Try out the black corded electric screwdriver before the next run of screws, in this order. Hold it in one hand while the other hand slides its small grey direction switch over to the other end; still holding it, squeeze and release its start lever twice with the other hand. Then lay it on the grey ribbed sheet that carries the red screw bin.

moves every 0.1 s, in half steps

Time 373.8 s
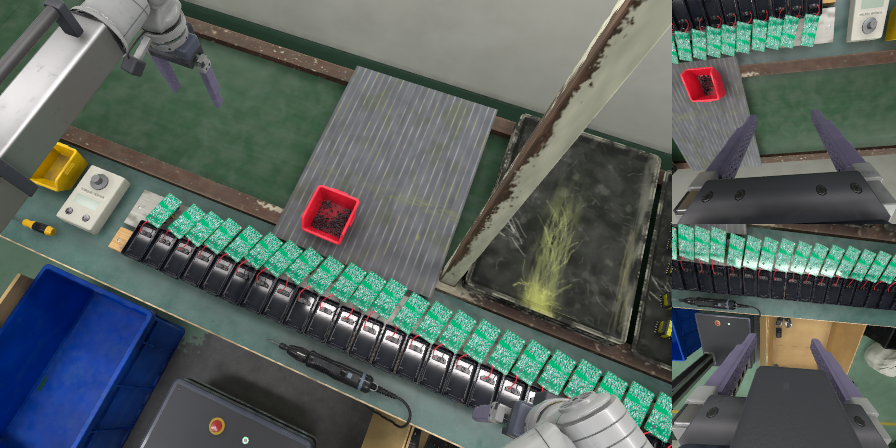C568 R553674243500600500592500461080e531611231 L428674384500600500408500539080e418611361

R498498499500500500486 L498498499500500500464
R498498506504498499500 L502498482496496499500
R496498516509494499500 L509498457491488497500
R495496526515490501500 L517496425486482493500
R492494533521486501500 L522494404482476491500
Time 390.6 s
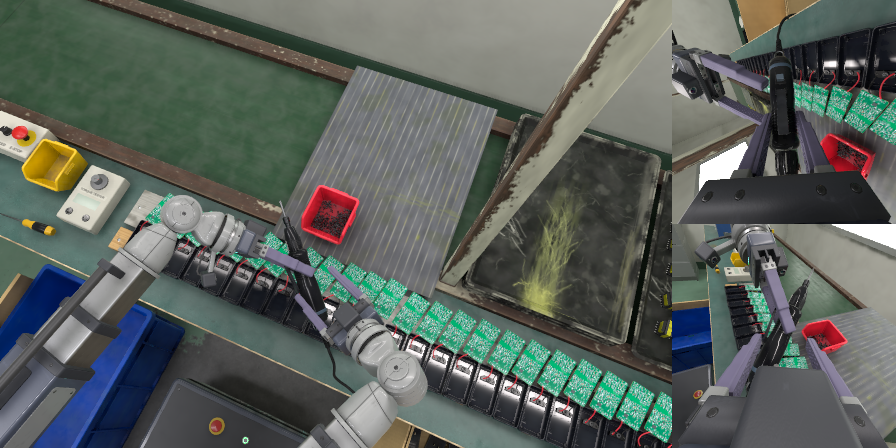C568 R483703302445548568575493566066e499673242 L480707308581554476454583530034e415673303

R483524511488496491500
R489516507491496495500
R497510497493498495500
R502508490495498496500
R504508484495498496500
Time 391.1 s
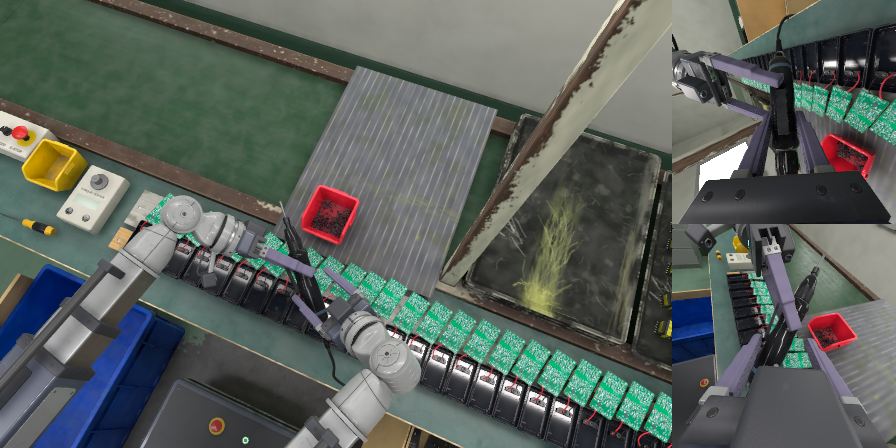C568 R481708302445555563573495568066e497673245 L480707308581554476454583530034e415673302

R504508484495498496500
R503506486
R502504490496498499500 L497496501
R501502492
hold
hold
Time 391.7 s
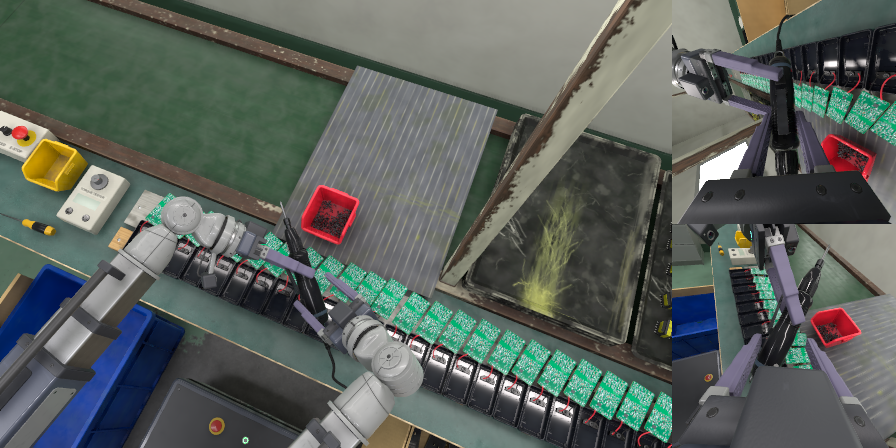C568 R482709300445557561573496569066e498673244 L480707308581554476454583530034e415673302

hold
R495496502499504504500
R490490509497508509500
R486486516494512517500
R486486520491516520500
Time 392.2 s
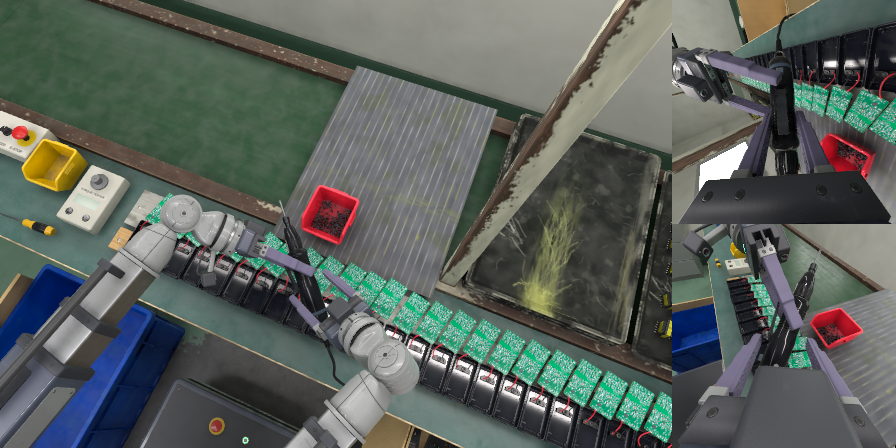C568 R480707303445554563577505563066e497673245 L480706308581553476454584530034e415673303

R485488522488518521500
R485490524485518522500
R482496527484514522500
R481500529482512519500
R484500526484508515500
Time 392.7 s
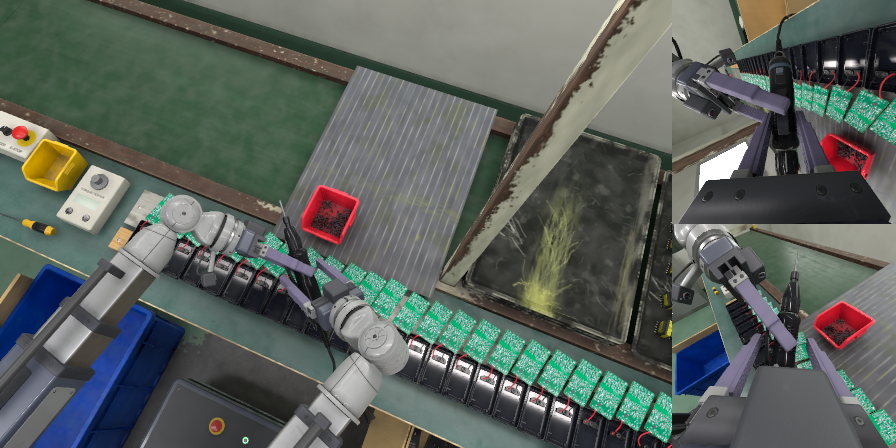C568 R476706310443553563582529550066e495673251 L480707308581554476454583530034e415673303

R488500517490504511500
R493498506494502504500
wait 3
R500498500500500500460
R500498500500500500460
R498498499500500500460
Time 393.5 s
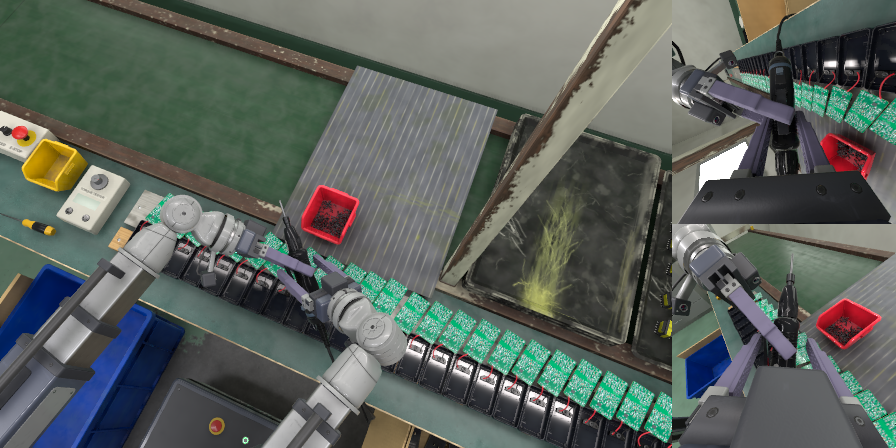C568 R475706312442553562582533547066e495673254 L480707308581554476454583530034e415673303

hold
R498498499500500500460
R502498501501502498460
R500498500501500498490
R500498500500500500490
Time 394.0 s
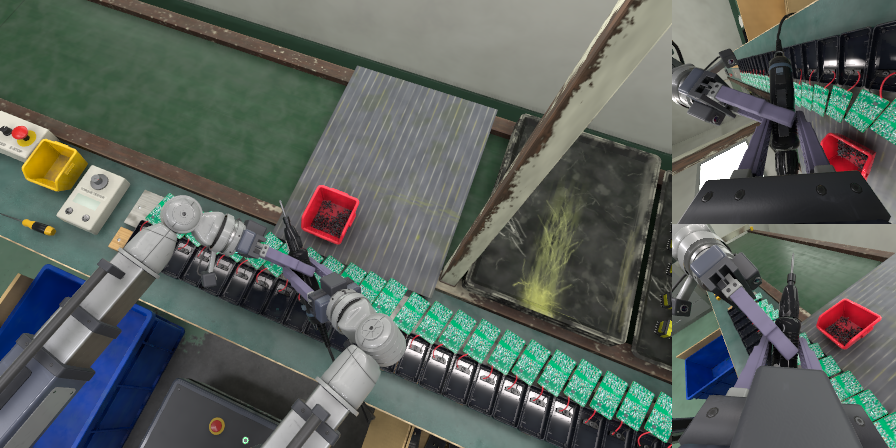C568 R474706311443553562582533547040e494673253 L480706308581553476454583530034e415673302

R500498500500500500490
R500498500500500500490
hold
hold
hold
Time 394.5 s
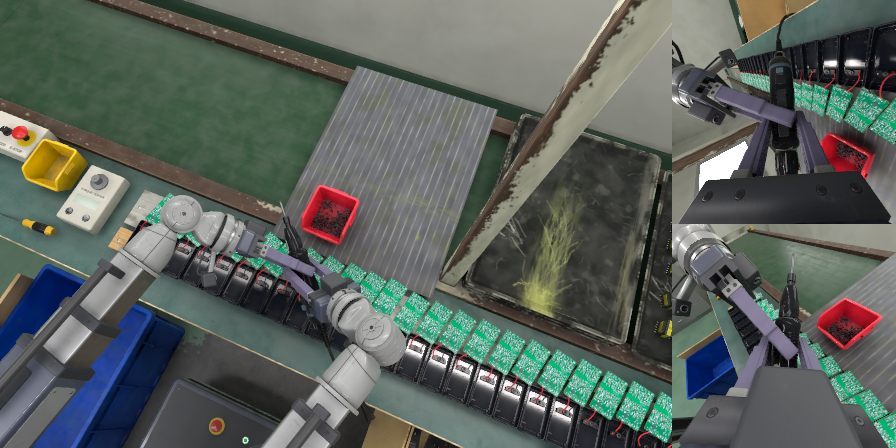C568 R474706311442553562582534547040e494673253 L480707308581554476454583530034e415673303

hold
hold
hold
R500498500501500498518
hold
